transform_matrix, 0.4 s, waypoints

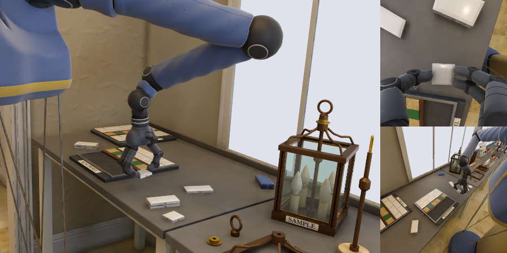R 357 -313 63, 9 -3 -100, -96 28 -9, 41, tips 0 -34 159, 15 30 161, -15 30 161. Base. Camera -725 -1179 553, 83 52 -22, 54 -84 6
matrix: -0.280 -0.956 0.087 0.357 -0.960 0.279 -0.025 -0.313 0.000 -0.090 -0.996 0.063; gripper: 0.041; thumb: 0.000 -0.034 0.159; index: 0.015 0.030 0.161; middle: -0.015 0.030 0.161
base: 0.000 0.000 0.000

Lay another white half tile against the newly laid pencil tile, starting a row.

matrix: -0.306 -0.944 0.121 0.412 -0.952 0.304 -0.041 -0.213 0.002 -0.127 -0.992 0.059; gripper: 0.027; thumb: 0.000 -0.025 0.156; index: 0.015 0.023 0.159; middle: -0.015 0.023 0.159
